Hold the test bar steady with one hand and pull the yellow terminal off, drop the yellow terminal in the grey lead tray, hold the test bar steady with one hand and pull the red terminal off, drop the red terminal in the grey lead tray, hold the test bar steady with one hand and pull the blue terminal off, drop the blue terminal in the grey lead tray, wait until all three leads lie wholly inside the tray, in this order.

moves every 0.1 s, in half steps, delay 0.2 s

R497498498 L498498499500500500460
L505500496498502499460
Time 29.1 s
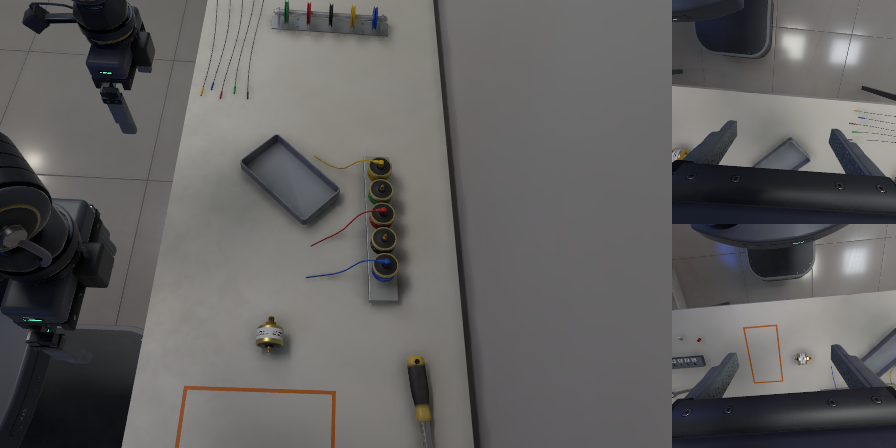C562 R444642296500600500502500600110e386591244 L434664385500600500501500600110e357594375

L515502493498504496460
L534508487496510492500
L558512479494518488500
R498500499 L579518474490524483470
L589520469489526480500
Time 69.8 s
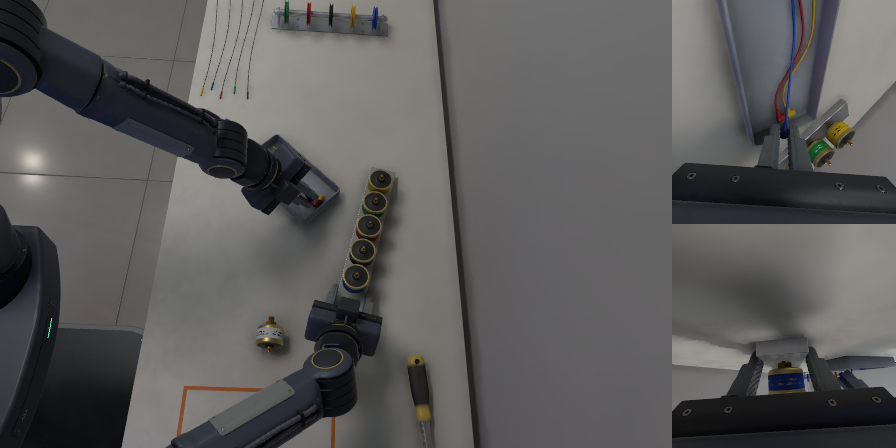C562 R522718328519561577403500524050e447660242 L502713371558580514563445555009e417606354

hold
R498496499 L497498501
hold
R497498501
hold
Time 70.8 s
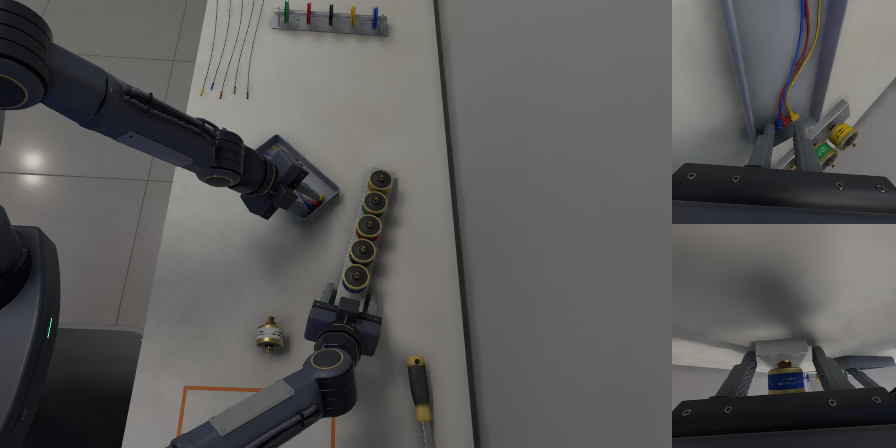C562 R522718328519561577403500524066e447660242 L502714371560579515562443554022e418607351

R490440483 L488444496
R483416479 L482424495499500502500
R477398474 L470408494498500510500
R471394475 L462410495496500519500
R471398475 L460426499493500527500
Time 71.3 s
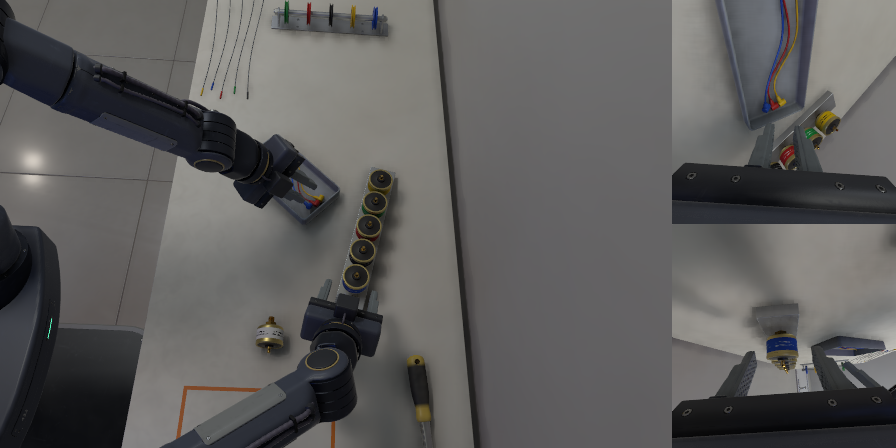C562 R519701324519561577403500524066e444647237 L499699370557581514564445554022e407599352

R473410479 L458446500492498533500e472488519
R479434485 L458458500492500533500e488494511
R485456490 L463466497492500529500
R491480496 L474476499495500521500
R497492498 L483482500497500515500
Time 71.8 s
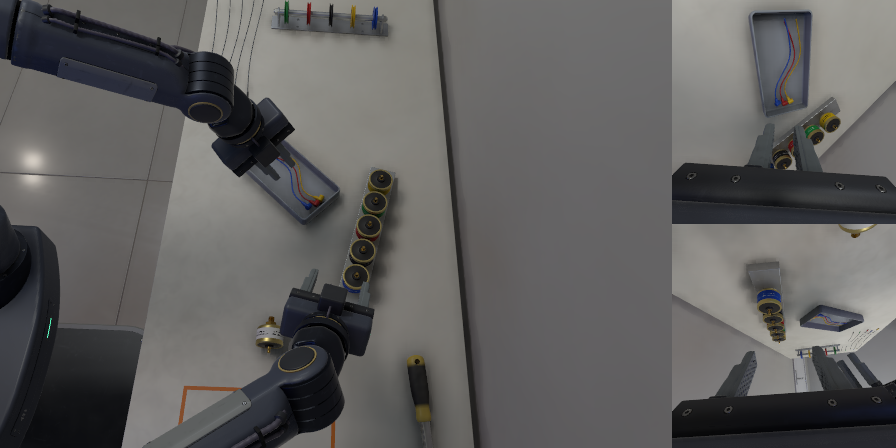C562 R513681320519561577403500524066e438635232 L489685370537593509574465557022e398596357

hold
L496496499
hold
hold
hold
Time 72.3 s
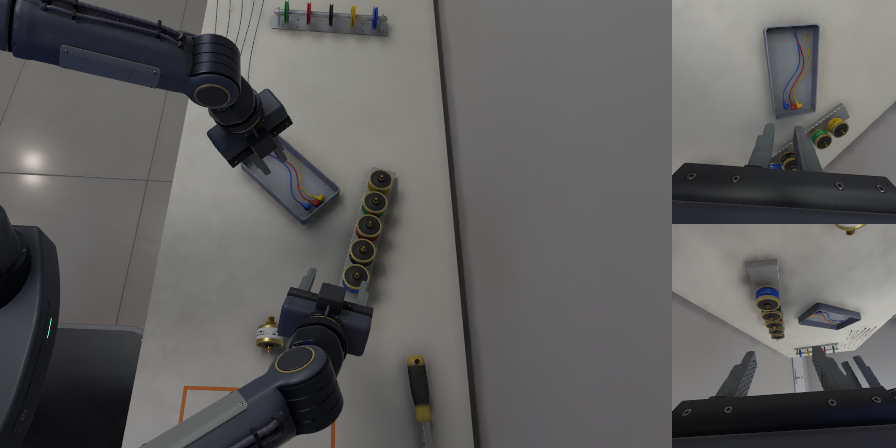C562 R513680319519561577403500524066e437634231 L487682370528596507577473557022e398596358

hold
hold
hold
hold
hold
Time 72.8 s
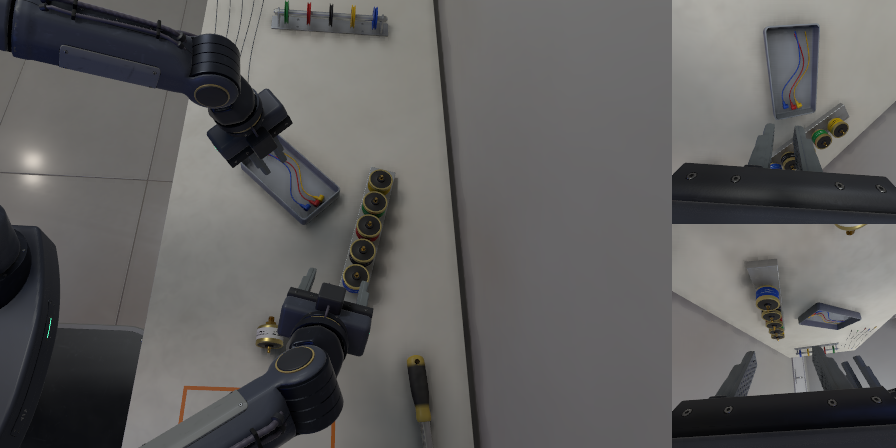C562 R513680319519561577403500524066e437634231 L487682370528596507577473558022e398596358

hold
hold
hold
hold
hold
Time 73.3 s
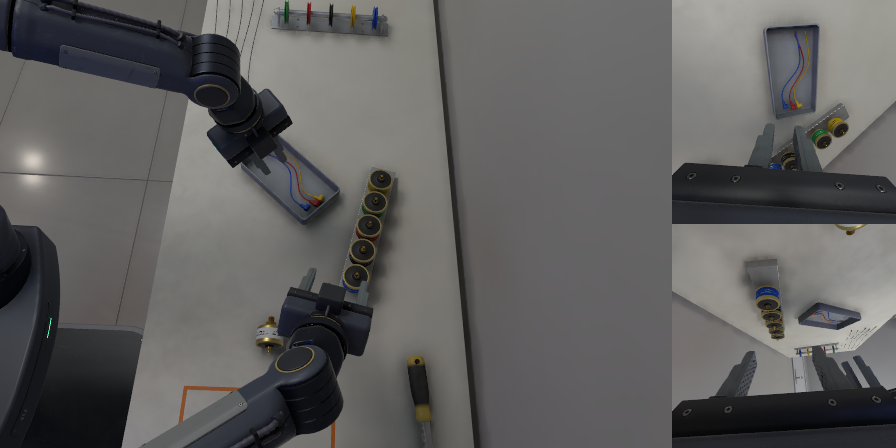C562 R513680319519561577403500524066e437634231 L487682370528596507577473558022e398596358

hold
hold
hold
hold
hold
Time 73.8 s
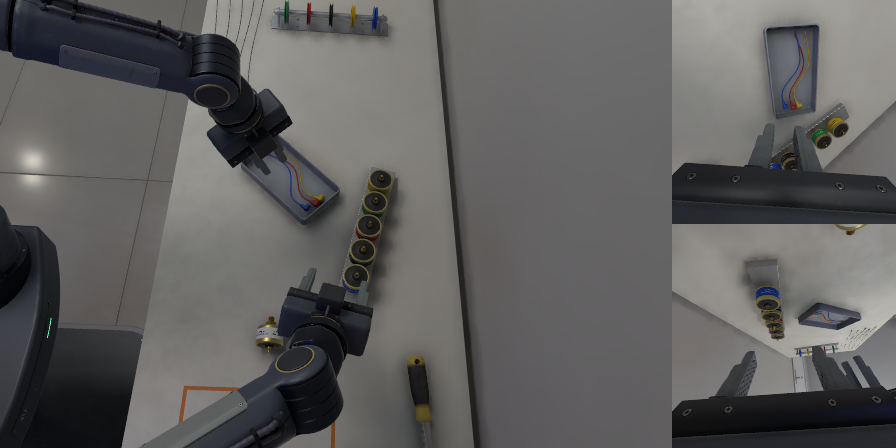C562 R513680319519561577403500524066e437634231 L487682370528596507577473558022e398596358

hold
hold
hold
hold
hold
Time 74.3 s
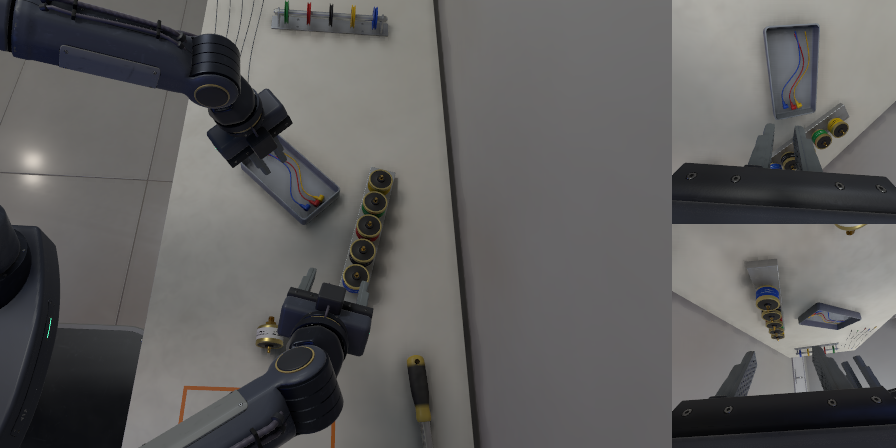C562 R513680319519561577403500524066e437634231 L487682370528596507577473558022e398596358

done
